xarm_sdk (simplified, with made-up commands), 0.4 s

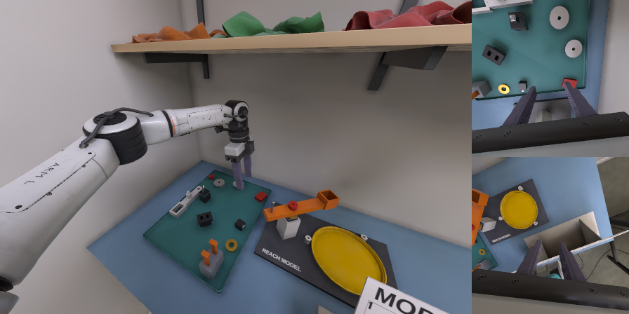R 334 -299 323, 0 0 -100, -65 -76 1, 40. L 598 144 137, -2 -14 -99, 99 -15 0, 66. Base. Camera 155 28 530, 80 27 -54, 32 -95 0
right.set_servo_cartesian([334.3, -298.9, 323.2, 179.7, 0.1, -40.2])
right.set_gripper_position(268)
left.set_servo_cartesian([598.1, 144.5, 137.1, -180.0, 7.9, 81.2])
left.set_gripper_position(436)
base.move(0.0, 0.0, 0.0)

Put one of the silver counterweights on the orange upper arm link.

right.set_servo_cartesian([334.2, -298.5, 323.3, 179.7, 0.0, -40.2])
left.set_servo_cartesian([636.6, 220.6, 103.8, -179.9, 10.8, 115.4])
base.move(-0.1, 0.0, 0.0)
